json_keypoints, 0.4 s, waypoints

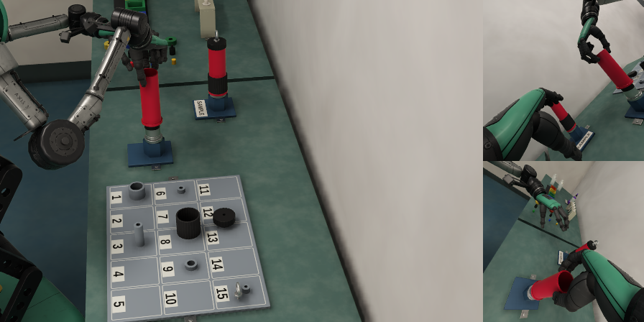R 449 -214 226, 3 -2 -100, 81 59 1, 39, tips 14 19 124, 24 71 125, 5 74 125, -10 43 56, -22 41 51. L 570 -13 156, 27 -66 -70, -26 65 -71, 96, tips 15 12 123, 21 -106 124, 4 -106 125, -12 -107 122, -28 -104 102. Base. Camera -525 -1660 1184, 54 61 -58, 75 -67 0
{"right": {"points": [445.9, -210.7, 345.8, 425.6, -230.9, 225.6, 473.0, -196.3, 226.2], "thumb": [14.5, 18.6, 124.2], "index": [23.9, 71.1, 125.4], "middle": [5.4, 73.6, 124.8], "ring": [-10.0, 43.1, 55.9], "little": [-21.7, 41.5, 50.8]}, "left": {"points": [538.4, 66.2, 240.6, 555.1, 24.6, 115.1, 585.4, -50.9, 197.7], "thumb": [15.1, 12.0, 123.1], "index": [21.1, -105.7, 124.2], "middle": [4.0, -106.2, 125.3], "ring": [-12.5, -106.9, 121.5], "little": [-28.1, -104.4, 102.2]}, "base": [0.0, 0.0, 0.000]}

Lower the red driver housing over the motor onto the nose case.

{"right": {"points": [444.1, -210.2, 344.5, 429.5, -226.0, 224.4, 465.2, -199.9, 224.7], "thumb": [16.2, 38.3, 120.2], "index": [22.9, 63.5, 124.0], "middle": [6.3, 61.9, 122.0], "ring": [-10.1, 43.4, 55.7], "little": [-21.4, 41.5, 50.8]}, "left": {"points": [538.7, 66.0, 240.5, 555.4, 24.5, 115.0, 585.6, -51.1, 197.6]}, "base": [0.0, -0.1, 0.000]}
